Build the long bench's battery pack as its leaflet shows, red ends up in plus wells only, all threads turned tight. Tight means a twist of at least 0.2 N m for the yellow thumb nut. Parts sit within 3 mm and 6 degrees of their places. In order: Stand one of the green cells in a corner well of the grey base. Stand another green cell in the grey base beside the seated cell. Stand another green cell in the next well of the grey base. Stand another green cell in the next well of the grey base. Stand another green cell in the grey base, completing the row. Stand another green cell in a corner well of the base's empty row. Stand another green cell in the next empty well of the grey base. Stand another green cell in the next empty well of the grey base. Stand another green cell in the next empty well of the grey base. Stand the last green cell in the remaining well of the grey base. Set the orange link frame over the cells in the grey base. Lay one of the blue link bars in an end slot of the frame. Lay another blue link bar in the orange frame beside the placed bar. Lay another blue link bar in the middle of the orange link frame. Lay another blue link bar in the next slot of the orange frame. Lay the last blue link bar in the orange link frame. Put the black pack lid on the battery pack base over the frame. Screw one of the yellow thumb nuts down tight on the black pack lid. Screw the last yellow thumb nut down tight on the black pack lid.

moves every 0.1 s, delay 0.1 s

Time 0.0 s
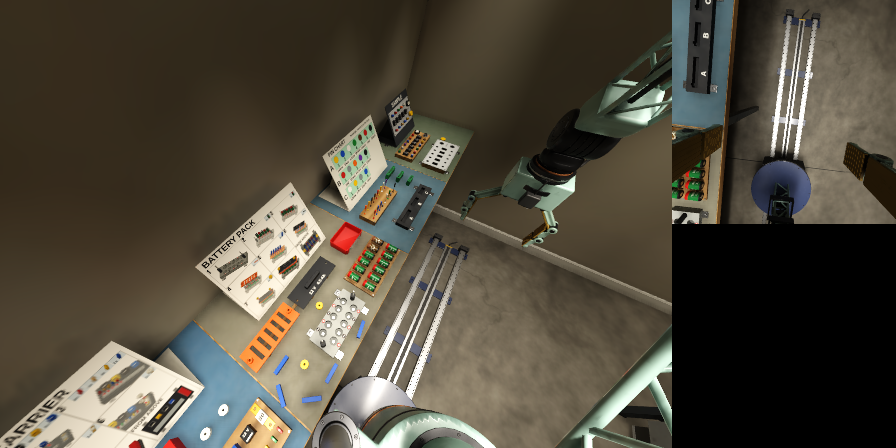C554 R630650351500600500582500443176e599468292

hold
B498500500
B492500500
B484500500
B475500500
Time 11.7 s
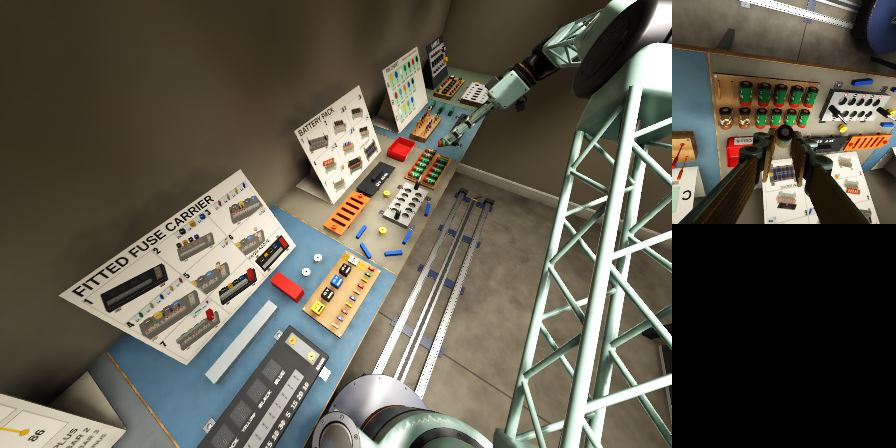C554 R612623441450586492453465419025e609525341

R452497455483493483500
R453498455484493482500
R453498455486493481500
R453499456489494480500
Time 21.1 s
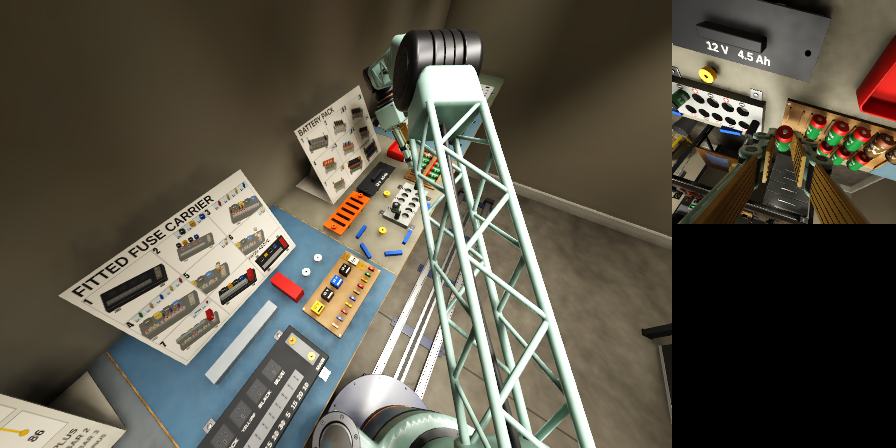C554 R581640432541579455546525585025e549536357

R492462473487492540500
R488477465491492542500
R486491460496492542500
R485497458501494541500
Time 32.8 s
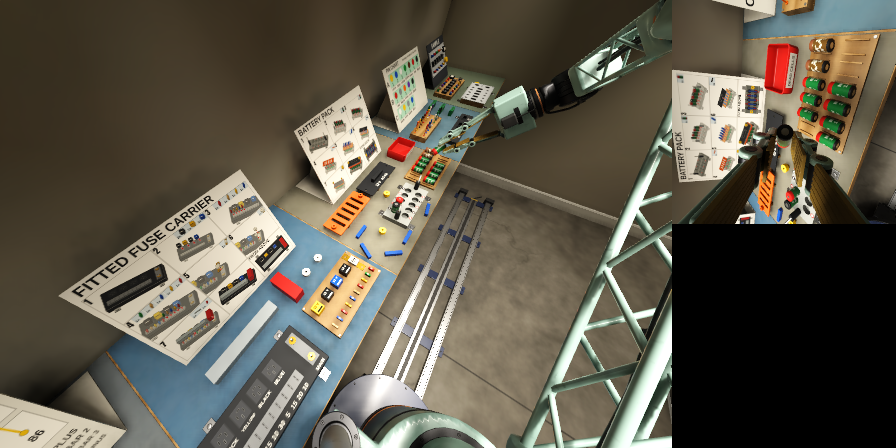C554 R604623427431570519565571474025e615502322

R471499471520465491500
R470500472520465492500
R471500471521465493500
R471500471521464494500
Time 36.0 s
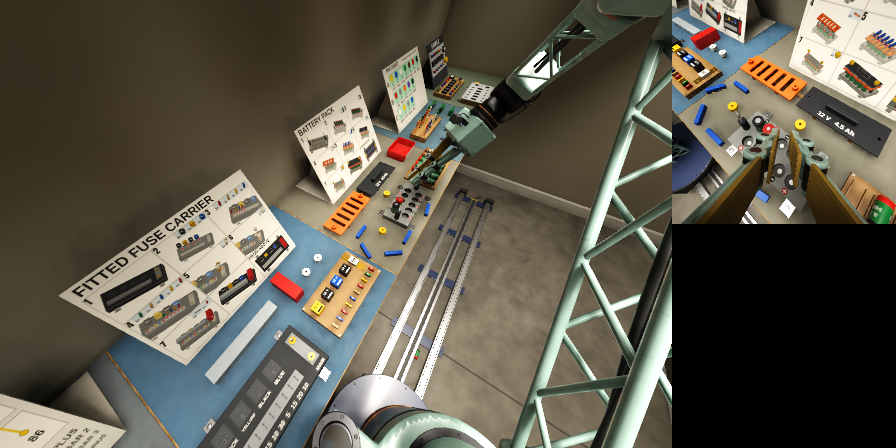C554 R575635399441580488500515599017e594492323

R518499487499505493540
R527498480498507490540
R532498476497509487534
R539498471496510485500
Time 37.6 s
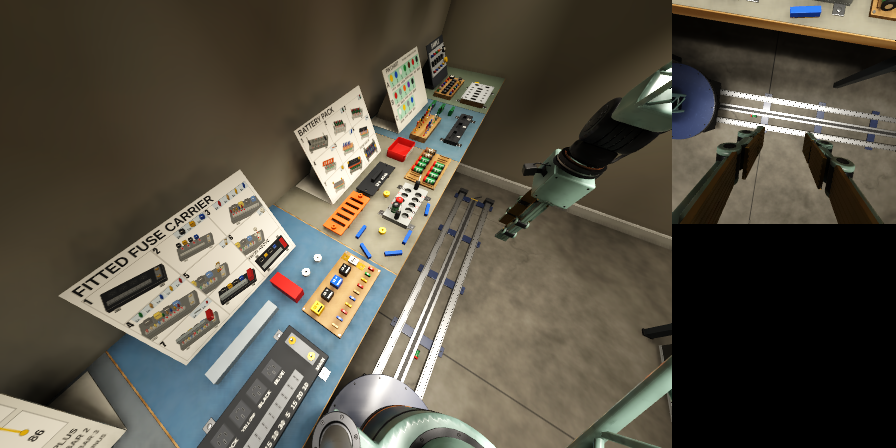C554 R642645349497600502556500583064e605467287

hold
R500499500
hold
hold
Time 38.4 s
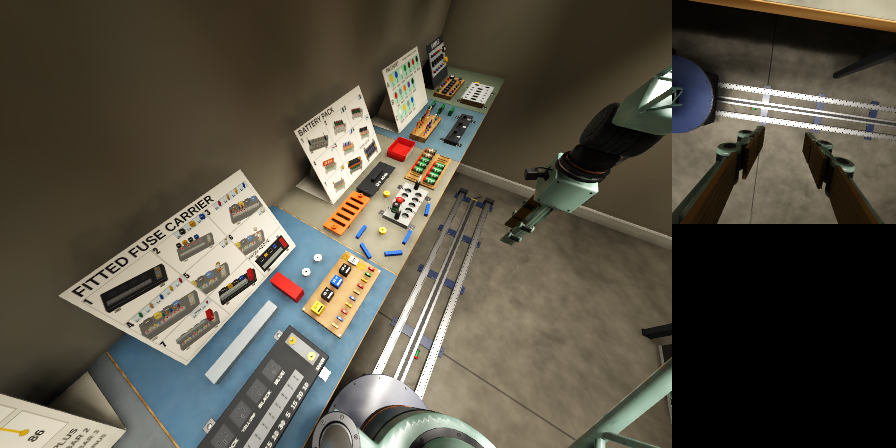C554 R643646348500600500556500583064e605467288

R501506501
R502508502
R503509502
R503512502
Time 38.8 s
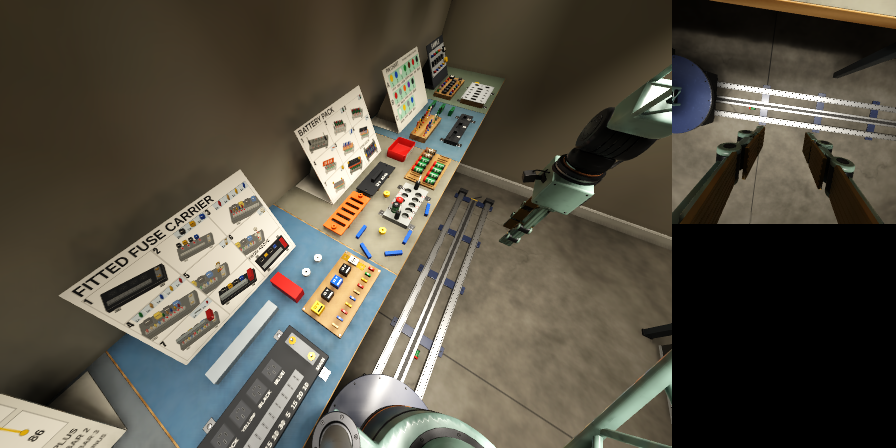C554 R644649349500600500556500583064e607469290

R503513502
R504514503
R504515503
R504518503
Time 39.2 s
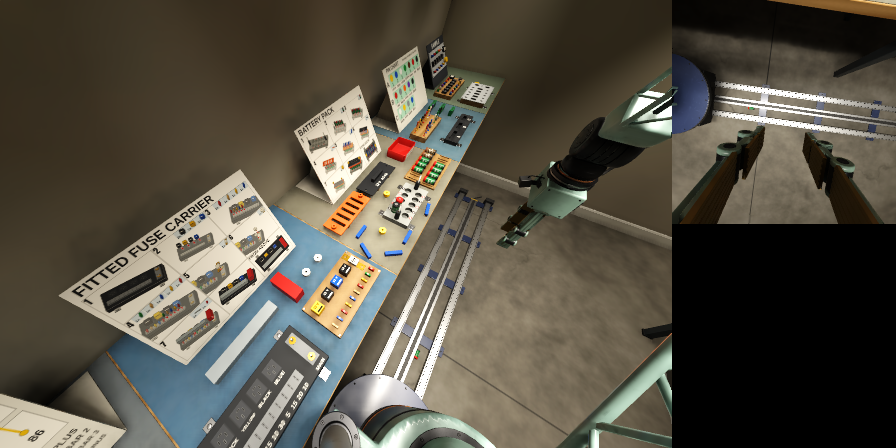C554 R646655350499600500556500583064e610474295

R504519503
R505520502
R505521502
R505523503
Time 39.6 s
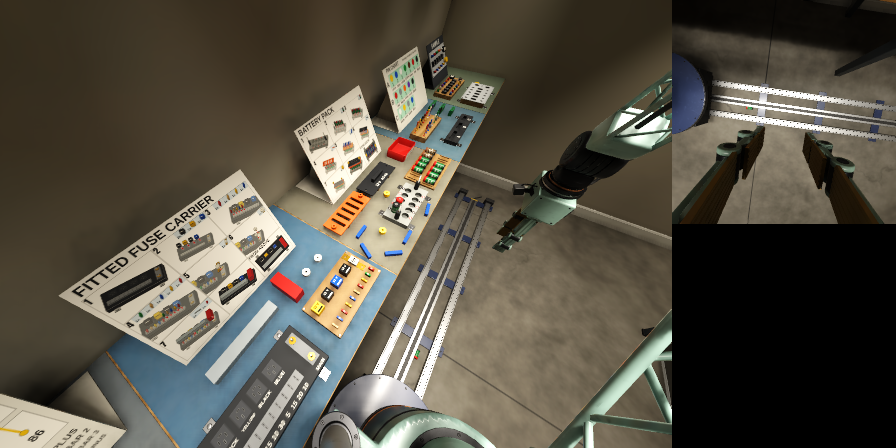C554 R648664351499600500556501583064e614479300

R505525503
R506526502
R505527501
R505529501
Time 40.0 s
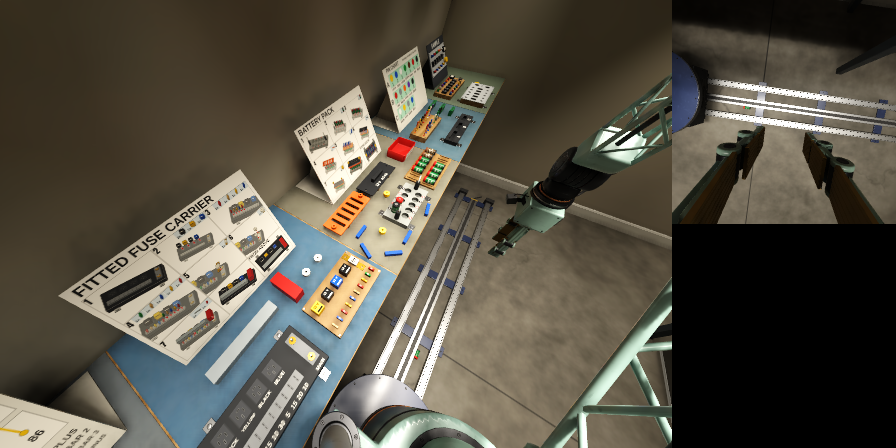C554 R650676352499600500556501583064e619488306

R505531501
R505531500
R504532500
R504534499
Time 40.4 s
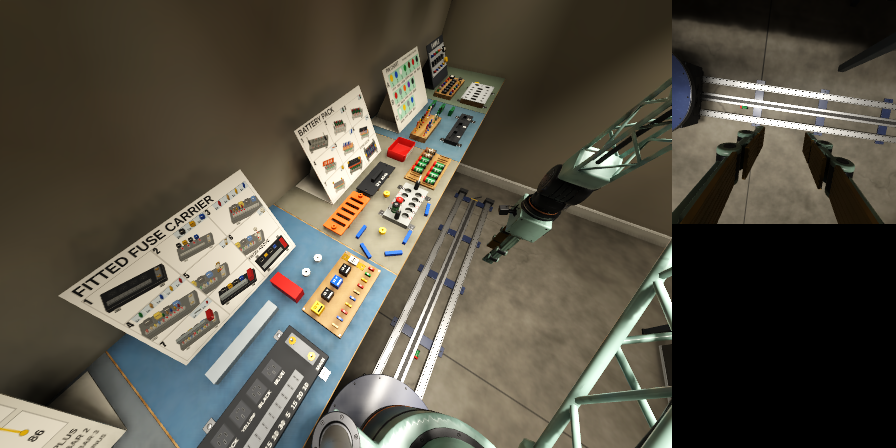C554 R652690353499600500556501583064e625498313

R504535499
R504535498
R503536497
R502537496
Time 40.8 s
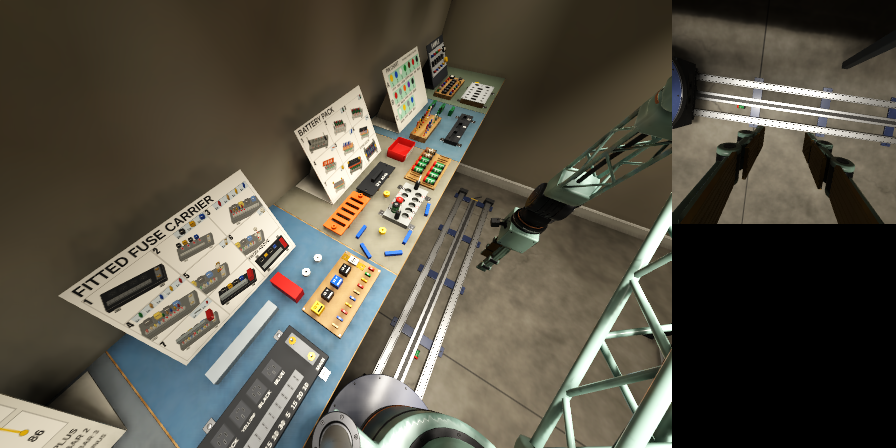C554 R654706352499600500556501583064e631510319

R502538496
R501538495
R501539494
R501540492
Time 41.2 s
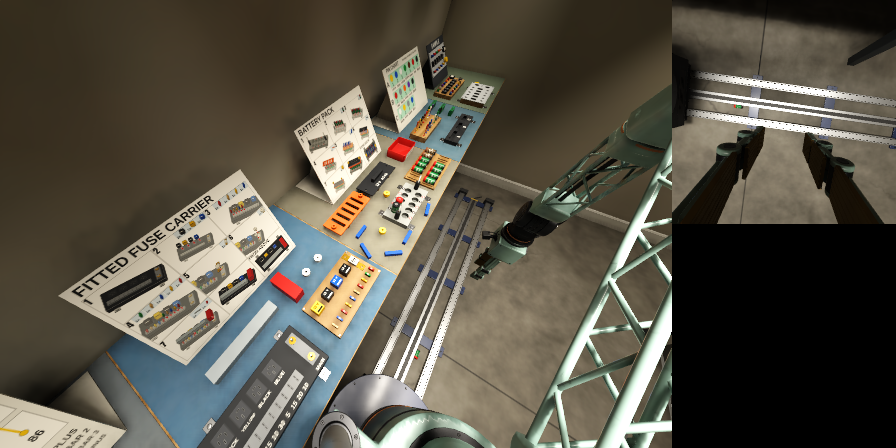C554 R654723350499600500556501583064e637524325

R500540491
R499540491
R499540491
R498541490
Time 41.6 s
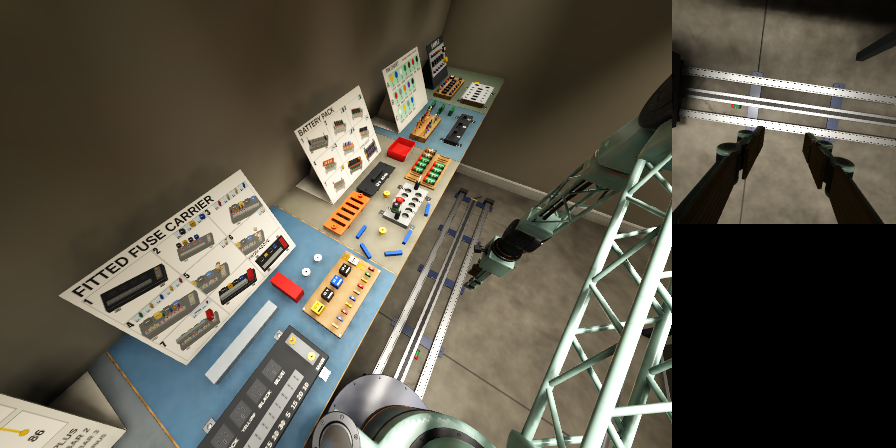C554 R654741346499600500556501583064e643540330

R497540488
R496540487
R495540486
R494539486
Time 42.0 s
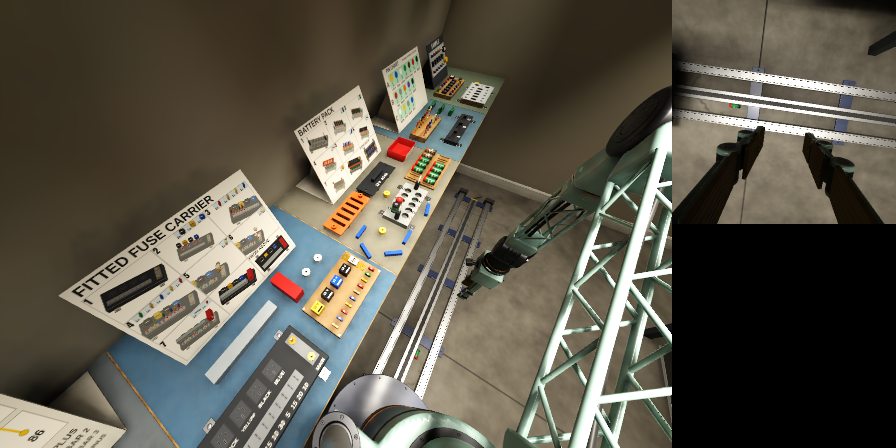C554 R653759340500600499556501583064e647557333

R494539485
R494538485
R493538484
R492537483
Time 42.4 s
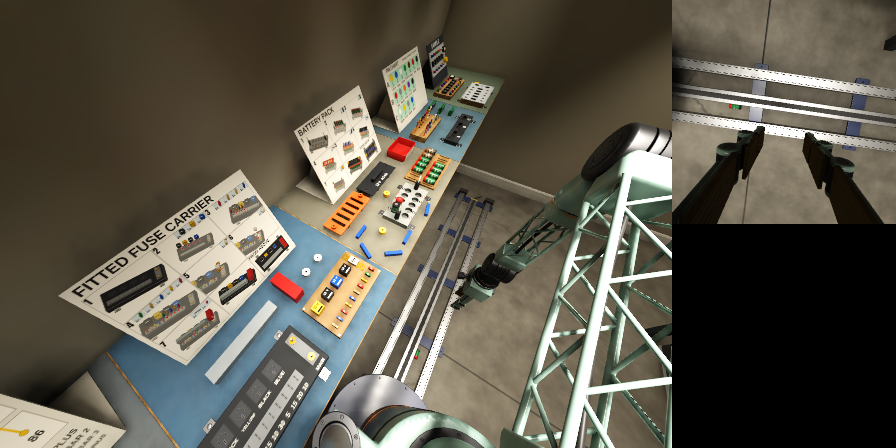C554 R650776334499600500556501583064e651573335

R492536483
R491535483
R491534482
R490533481
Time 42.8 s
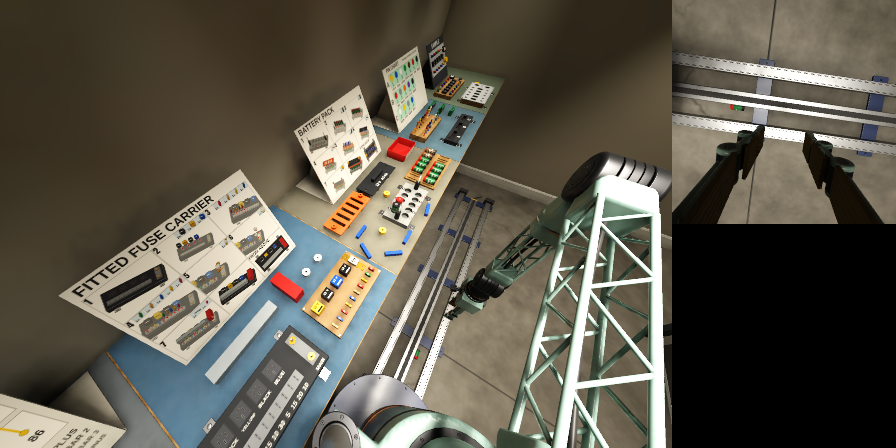C554 R646792326499600500556501583064e654590335

R490532481
R489532481500500499500
R489530482
R489528482
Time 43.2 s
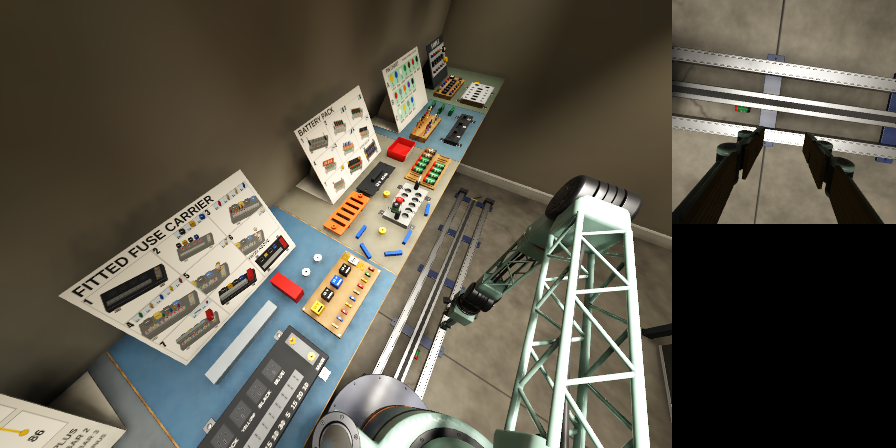C554 R641806318500600500556500583064e655605334

R489527481
R489526482
R489525483
R489524482
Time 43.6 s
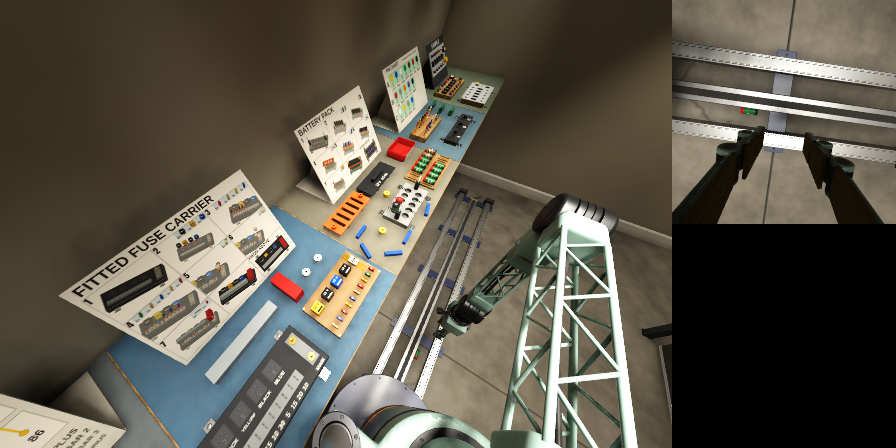C554 R637818310500600500556500583064e655619332

R489522482
R489520483
R489520484
R489519484
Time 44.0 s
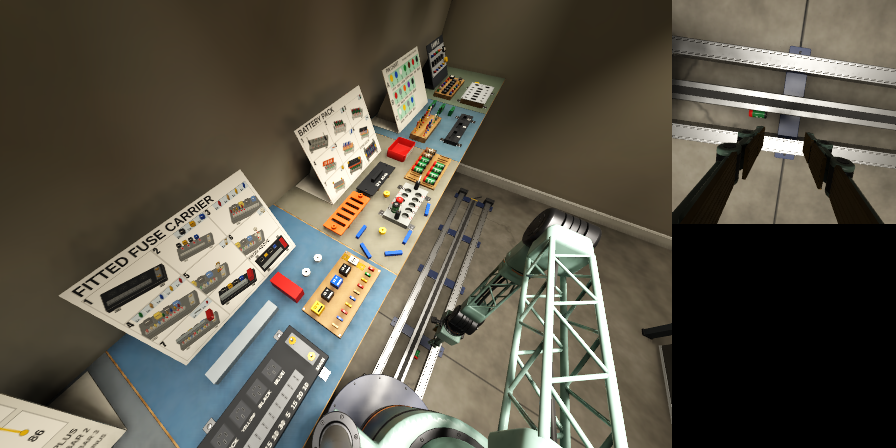C554 R632827302500600500556500583064e655630330

R490517485
R491515486
R492514488
R491513488
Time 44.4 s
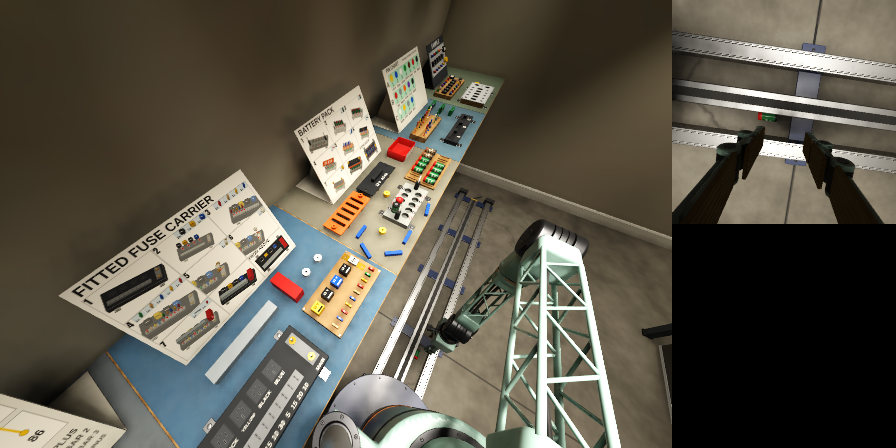C554 R628834296500600500556500583064e654639328

R492512489
R493510490
R493510490
R494508492
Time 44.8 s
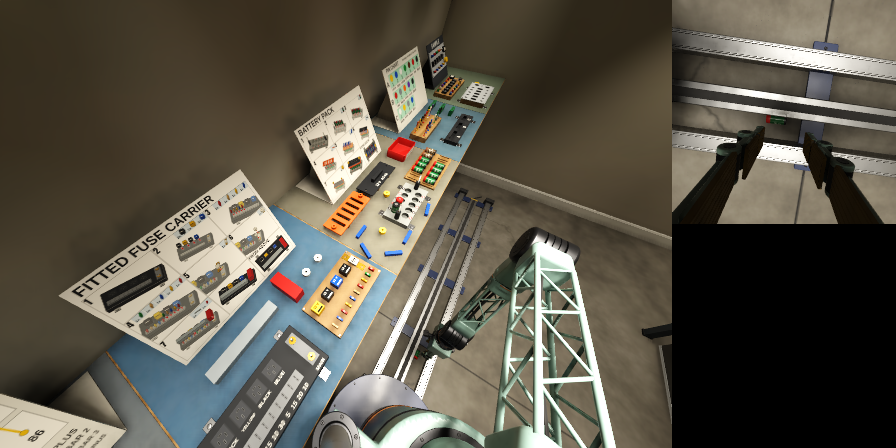C554 R624839291500600500556500583064e654646326

R495507494
R496506494
R497505495
R497503496
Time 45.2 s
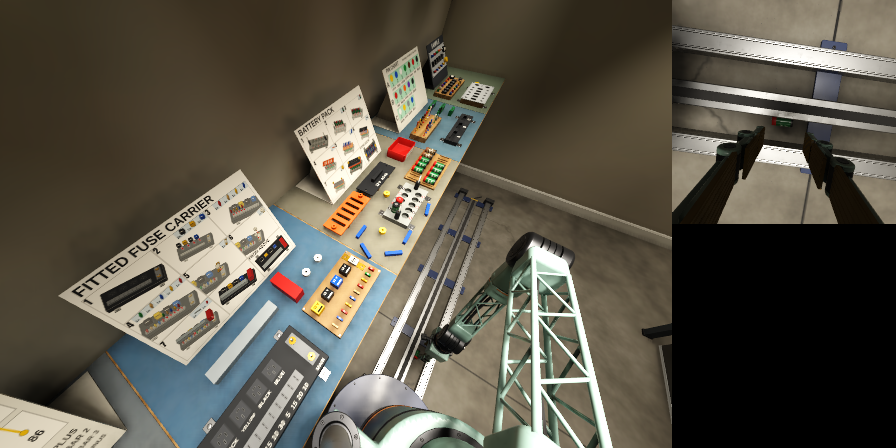C554 R622842289500600500556500583064e653649325

hold
R499501499
hold
R500500500
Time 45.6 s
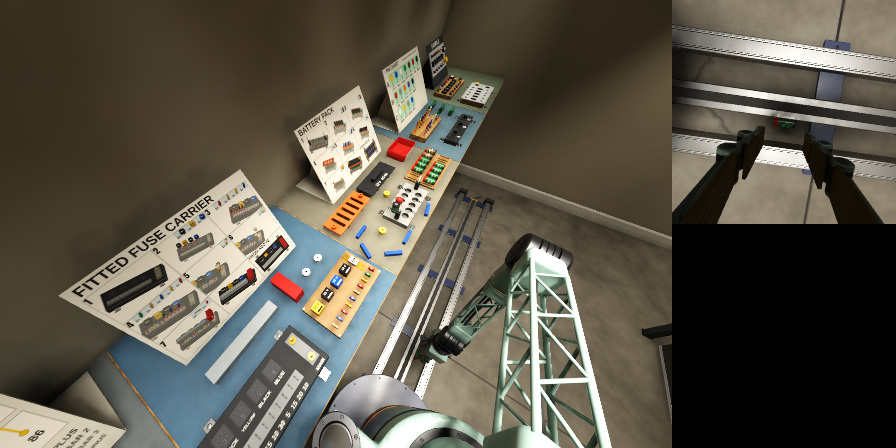C554 R622843288500600500556500583064e653650325

hold
hold
R500509500
R500518500
R500526500
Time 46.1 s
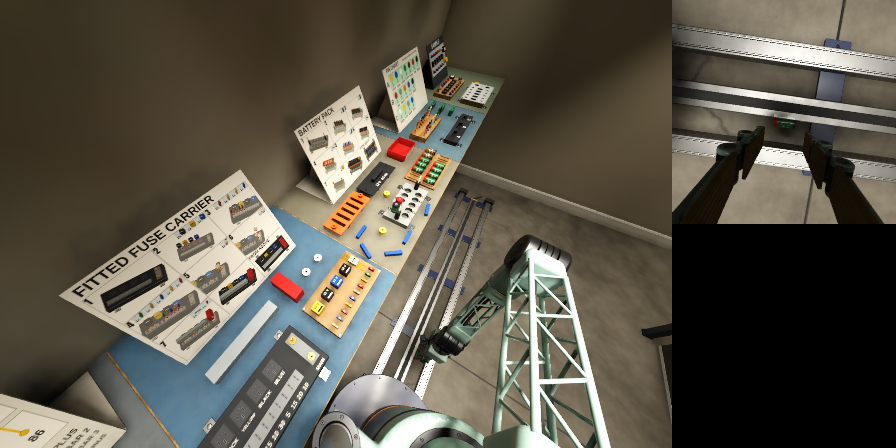C554 R622846288500600500556500583064e652653324

R500529500
R500530500501501500500
R500527500
R500521501
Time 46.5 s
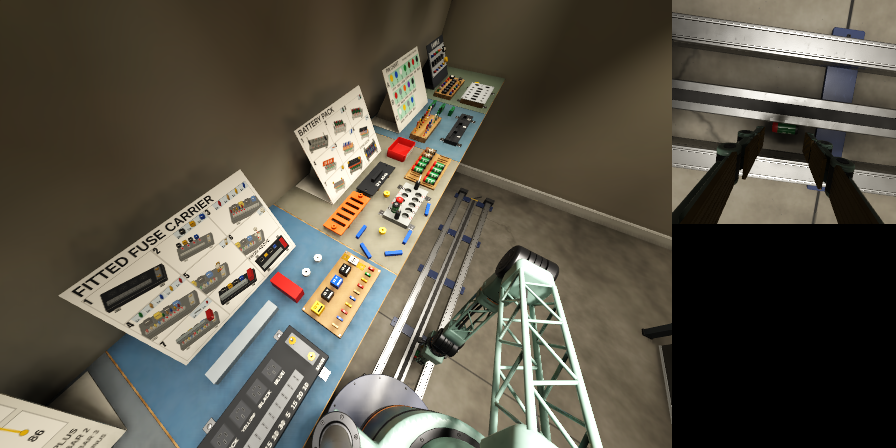C554 R622859288499600500557501582064e650664320

R500515500
R500508499
hold
hold
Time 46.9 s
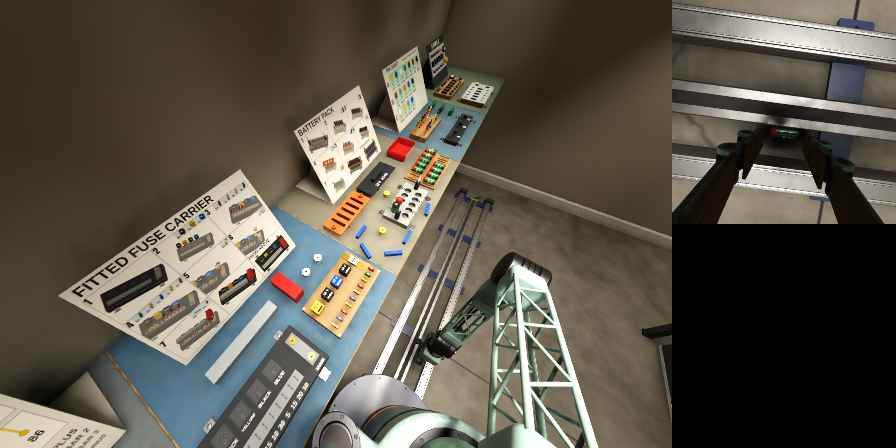C554 R622863288500600500557500582064e649668319

hold
hold
R500503500500499500500
R500505500
R500505500500499500500
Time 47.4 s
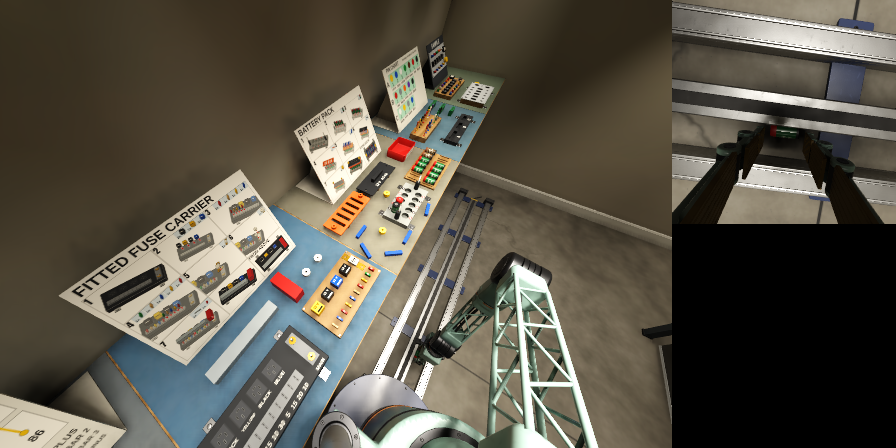C554 R622864288500600500556500583064e648669319

R500505500
R500506500
R500506500
R500505500
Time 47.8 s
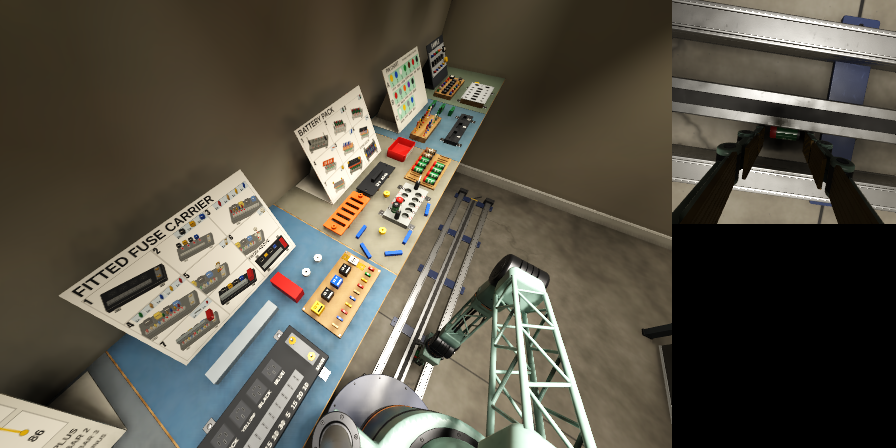C554 R622867288500600500556500583064e648671318

R500505499
R500506499
R500506500
R500505501
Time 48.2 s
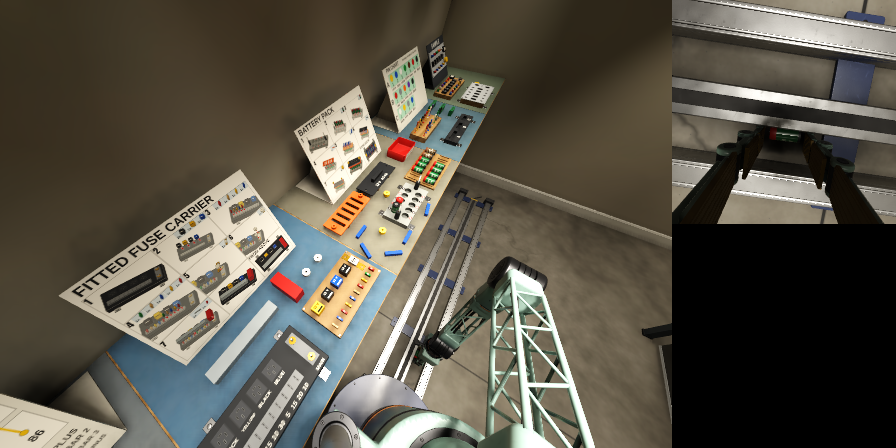C554 R622869288500600500556500583064e647673317

R500505501
R500505500
hold
hold
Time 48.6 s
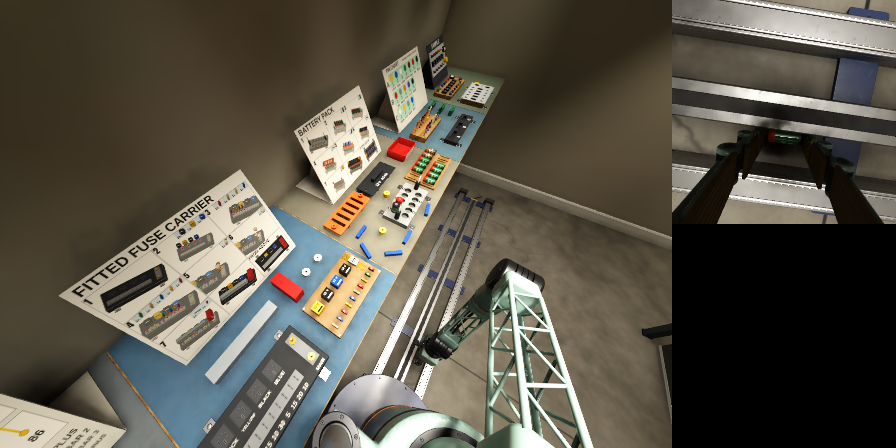C554 R622871288500600500556500583064e647675316

hold
R500500500500499500474
hold
hold
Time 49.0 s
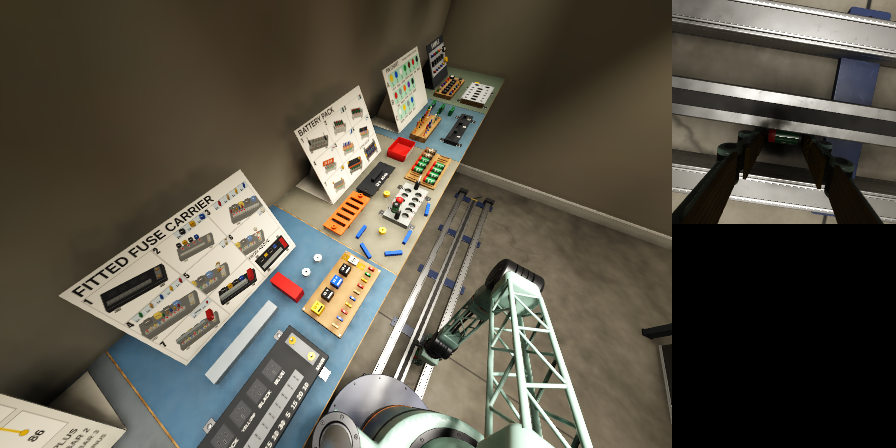C554 R622871288500600500555500584051e647675316

hold
hold
hold
R501499499
R504496497
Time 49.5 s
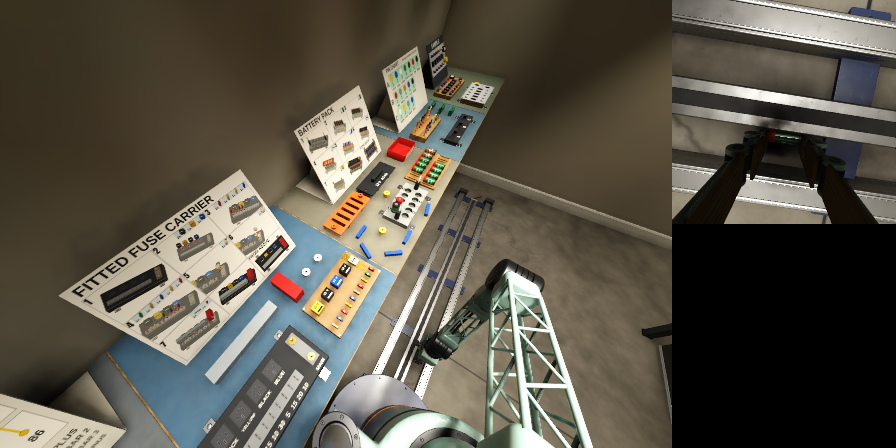C554 R622871288500600500555500584049e647675316

R505490497
R503483498
R502476500
R500471500
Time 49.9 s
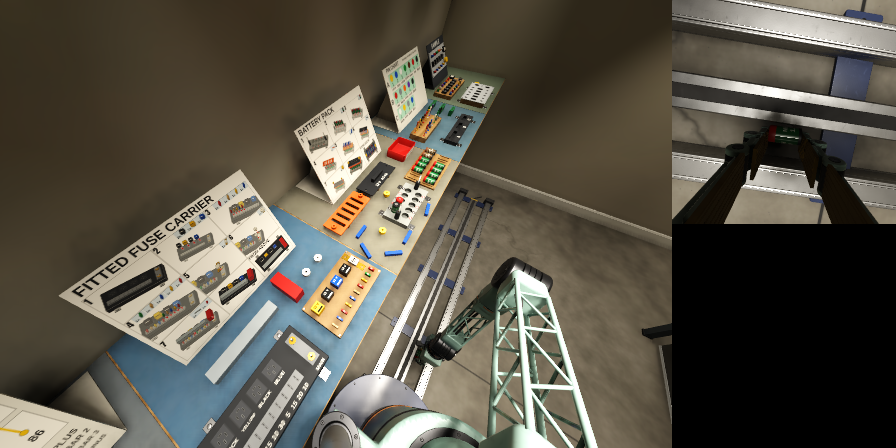C554 R624864287500600501555499584049e651669317

R500470500
R500474500
R500482500
R500492500
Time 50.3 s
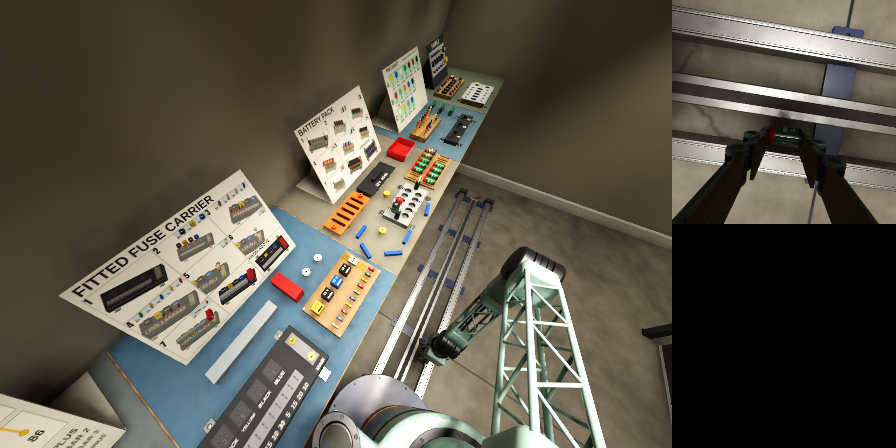C554 R624853287500600501555500584049e653659320

hold
hold
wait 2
R500499500
R501499501
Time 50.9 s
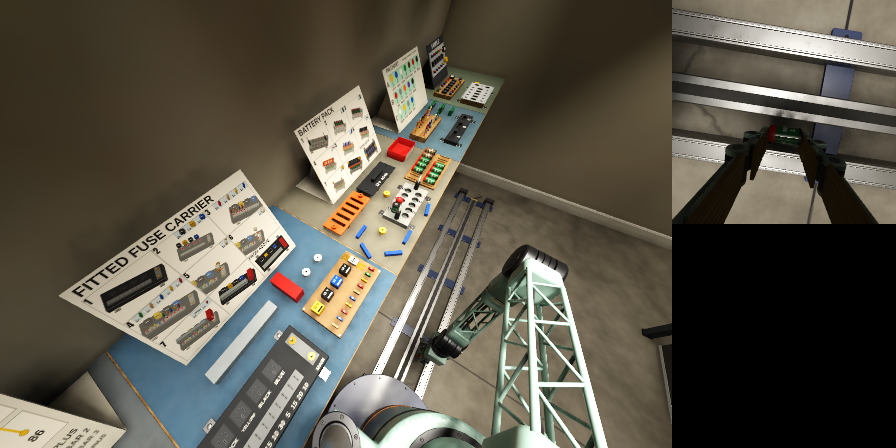C554 R624853287500600500555500584049e654659320

R502498503500501500500
R504497505
R505495507500501500500
R505494509500502500500
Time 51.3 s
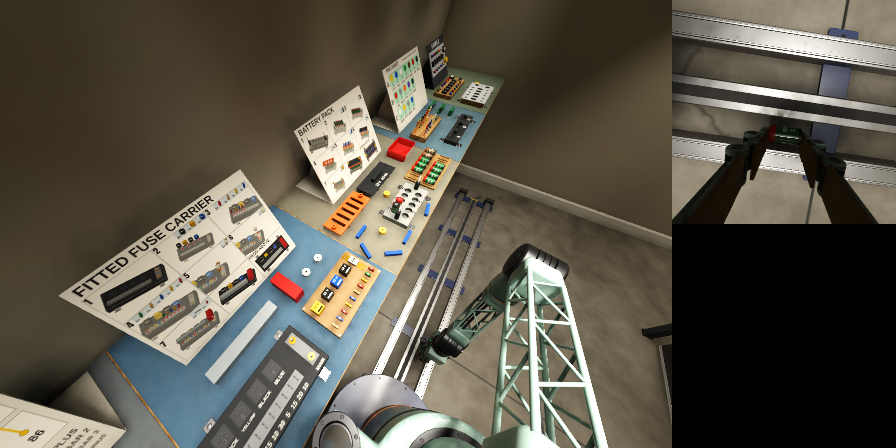C554 R625851289500600500556500583049e654657321

R506493510499502500500
R508492512500502500500
R510491514500503500500
R510489515500503500500
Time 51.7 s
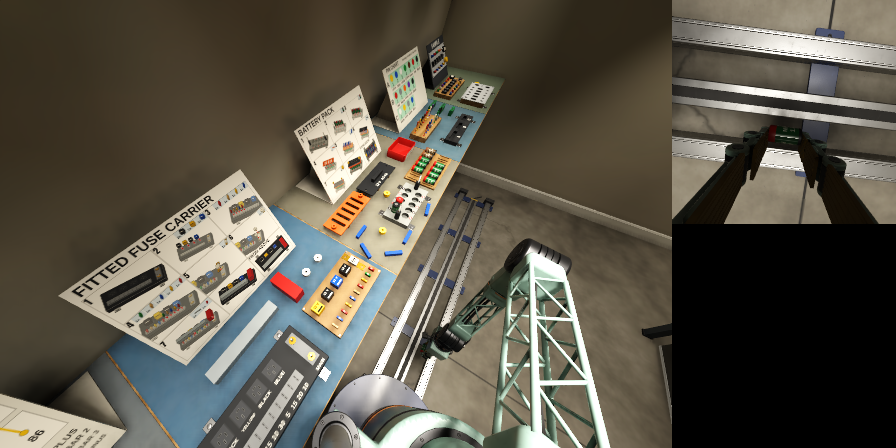C554 R628848294500600500559500581049e654652323

R511488517500503500500
R512486519500503500500
R512485520500503500500
R513483521500504500500
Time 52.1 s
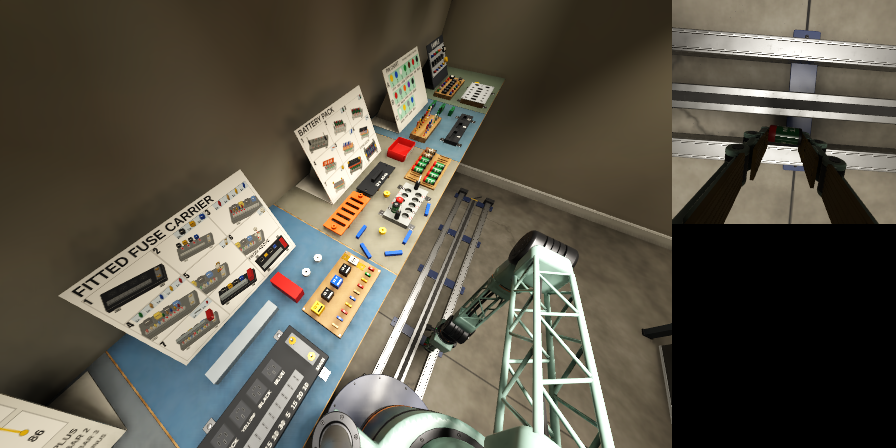C554 R633843301500600500562500578049e654644327

R514482523500504500500
R514480524500504501500
R515478526500505500500
R515477527500505500500
